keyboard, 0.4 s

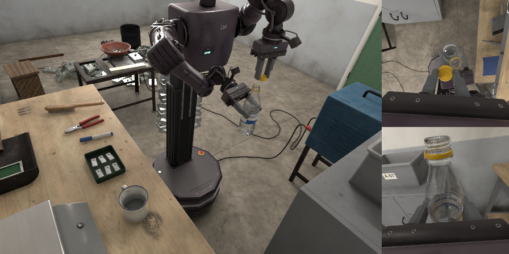R 265 511 746, 62 33 -71, -76 3 -65, 62. L 273 372 772, 0 100 0, -91 0 -42, 30. Camera 718, 4 63 78, 100 -6 0

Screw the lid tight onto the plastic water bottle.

R> d15 r2 w18 k1 q1 j2 x2 L> d1 x5
